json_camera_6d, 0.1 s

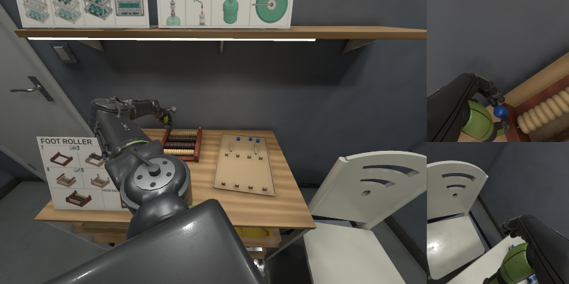R 471 195 112, 0 74 67, 88 -31 35, 96, tips 15 -12 123, 21 106 124, 4 106 125, -13 107 122, -28 104 102. L -283 -99 897, 0 74 68, -2 68 -74, 29, tips 14 -25 124, 24 -69 126, 6 -69 126, -10 -40 61, -22 -40 55. Base. Head 62 42. Camera 601, 0 -74 -67
{"right": {"position": [0.471, 0.195, 0.112], "rotation": [-0.468, -0.593, 0.655, 0.884, -0.313, 0.349], "gripper": 0.096, "thumb": [0.015, -0.012, 0.123], "index": [0.021, 0.106, 0.124], "middle": [0.004, 0.106, 0.125], "ring": [-0.013, 0.107, 0.122], "little": [-0.028, 0.104, 0.102]}, "left": {"position": [-0.283, -0.099, 0.897], "rotation": [1.000, 0.015, -0.017, -0.023, 0.675, -0.737], "gripper": 0.029, "thumb": [0.014, -0.025, 0.124], "index": [0.024, -0.069, 0.126], "middle": [0.006, -0.069, 0.126], "ring": [-0.010, -0.040, 0.061], "little": [-0.022, -0.040, 0.055]}, "base": [0.000, 0.000, 0.000], "head": [1.083, 0.735]}

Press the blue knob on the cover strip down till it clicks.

{"right": {"position": [0.472, 0.195, 0.112], "rotation": [-0.468, -0.594, 0.654, 0.884, -0.312, 0.349], "gripper": 0.096, "thumb": [0.015, -0.012, 0.123], "index": [0.021, 0.106, 0.124], "middle": [0.004, 0.106, 0.125], "ring": [-0.013, 0.107, 0.122], "little": [-0.028, 0.104, 0.102]}, "left": {"position": [-0.284, -0.104, 0.892], "rotation": [1.000, 0.014, -0.017, -0.022, 0.675, -0.737], "gripper": 0.029, "thumb": [0.014, -0.025, 0.124], "index": [0.023, -0.069, 0.126], "middle": [0.006, -0.069, 0.126], "ring": [-0.010, -0.040, 0.063], "little": [-0.021, -0.039, 0.059]}, "base": [0.000, 0.000, 0.000], "head": [1.082, 0.734]}
